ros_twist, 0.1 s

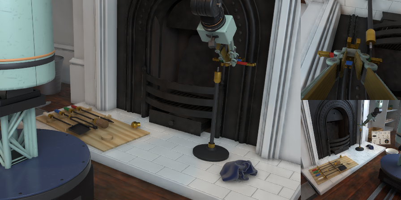R 818 -362 509, 72 -2 -69, 2 100 -1, 21. Base. Camera -619 -953 794, 79 54 -30, 58 -82 3

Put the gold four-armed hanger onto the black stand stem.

twist: {linear: {x: -0.058, y: 0.141, z: -0.005}, angular: {x: 0.00, y: 0.00, z: 0.00}}
gripper: {position: 0.000}
cmd_vel: {linear: {x: 0.000, y: 0.000}, angular: {z: 0.00}}
